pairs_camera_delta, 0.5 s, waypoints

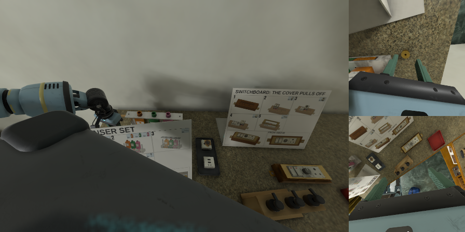R 479 -25 131, 0 64 77, 91 33 -27, 110. L -307 70 623, 0 65 76, -94 -26 22, 46. Base. Head 25 50. Camera 583, 0 -64 -77

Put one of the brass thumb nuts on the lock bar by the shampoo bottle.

R: position x=+0 y=+0 z=+0 | L: position x=+4 y=+29 z=+33 rotation rx=+0.5 ry=-0.3 rz=-0.4
